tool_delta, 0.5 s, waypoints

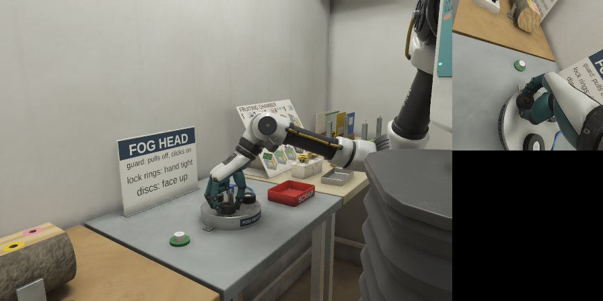R -7 321 804, 0 100 1, -97 0 -26, 33, tips 14 23 124, 24 70 125, 5 70 125, -10 40 59, -21 40 54. Camera 1234, -1 21 98, 100 3 0

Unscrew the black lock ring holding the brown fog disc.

R500500500499500401485t504532489i497482495m500484494r500501498l500501499
